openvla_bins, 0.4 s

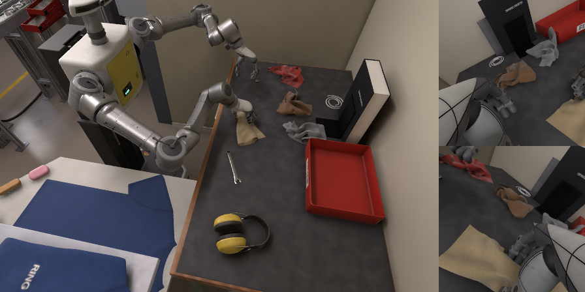R 113 -134 1227, 0 55 83, 99 -11 7, 42, tips 14 22 134, 25 79 135, 7 81 135, -11 80 131. L 129 -351 1258, -9 72 69, -99 -14 1, 54, tips 13 -16 134, 25 -86 135, 7 -86 135, -11 -86 132. Base. Camera 1820, -1 -62 -78

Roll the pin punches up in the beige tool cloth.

128 126 127 128 128 128 56 128 128 128 128 128 128 128 128 128 128 128 128 128 128 128 128 128 128 134 128 128 128 128 128 128 128 128 128 128 128 128 128 128 128
